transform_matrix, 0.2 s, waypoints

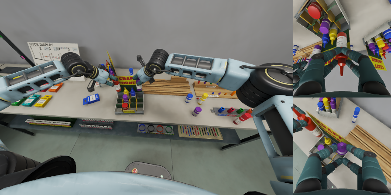R 553 114 215, 40 43 -81, 74 -67 1, 16, tips 18 -16 131, 19 16 131, -19 6 127, -19 -5 127. L 525 274 210, 54 -23 -81, 39 92 0, 0, tips 18 4 130, 19 -9 130, -19 -18 131, -19 16 131. Base. Camera 129 13 597, 62 9 -78, 15 -99 0
right matrix: 0.542 0.738 0.402 0.553 0.600 -0.675 0.430 0.114 0.588 0.008 -0.809 0.215; gripper: 0.016; thumb: 0.018 -0.016 0.131; index: 0.019 0.016 0.131; middle: -0.019 0.006 0.127; ring: -0.019 -0.005 0.127
left matrix: -0.744 0.392 0.541 0.525 0.319 0.920 -0.229 0.274 -0.587 0.002 -0.809 0.210; gripper: 0.000; thumb: 0.018 0.004 0.130; index: 0.019 -0.009 0.130; middle: -0.019 -0.018 0.131; ring: -0.019 0.016 0.131
base: 0.000 0.000 0.000

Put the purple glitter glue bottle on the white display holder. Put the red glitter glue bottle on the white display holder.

right matrix: 0.515 0.765 0.387 0.553 0.625 -0.644 0.442 0.114 0.587 0.014 -0.809 0.145; gripper: 0.002; thumb: 0.018 -0.003 0.125; index: 0.019 -0.005 0.122; middle: -0.019 -0.002 0.123; ring: -0.019 0.001 0.123
left matrix: -0.744 0.392 0.541 0.525 0.319 0.920 -0.228 0.274 -0.587 0.003 -0.810 0.140; gripper: 0.001; thumb: 0.018 0.002 0.130; index: 0.019 -0.005 0.129; middle: -0.019 -0.013 0.129; ring: -0.019 0.011 0.130
